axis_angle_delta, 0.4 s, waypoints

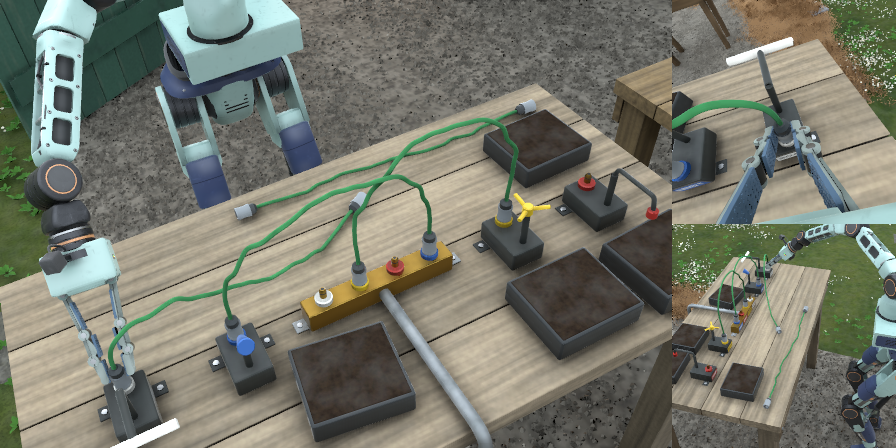R 736 -425 82, 72 -5 -69, -7 -100 0, 23. Base. Camera 1409 -306 900, -66 25 -71, 43 90 -9

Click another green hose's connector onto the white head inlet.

position: -0.1 0.1 0.5; rotation: 0.32 0.95 0.04 0.9; gripper: 0.1
base: 0.0 0.0 0.0
